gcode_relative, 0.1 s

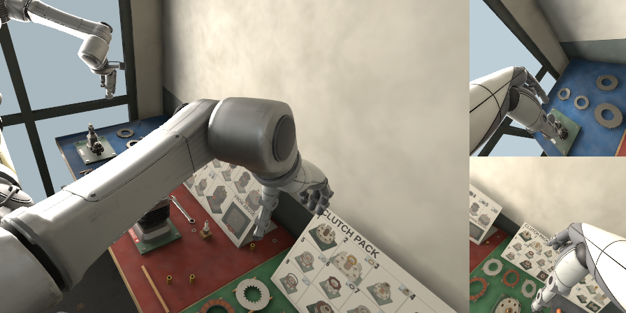R 483 -510 1375, 3 0 -100, 100 2 3, 104, tips 9 -10 133, 25 112 135, 7 113 135, -11 113 131. L 503 438 1173, 0 0 -100, -49 -87 0, 13, tips 16 -30 122, 18 -72 124, 7 -47 80, -11 -44 71. Base. Camera 154 -748 1757, 53 62 -58, 80 -59 11

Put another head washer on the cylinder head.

T1 G91 G1 X14.4 Y3.3 Z1.4 A-0.3 B-3.0 C1.3 S103.7
T2 G91 G1 X0.3 Y0.3 Z0.2 A0.0 B0.0 C0.0 S13.3
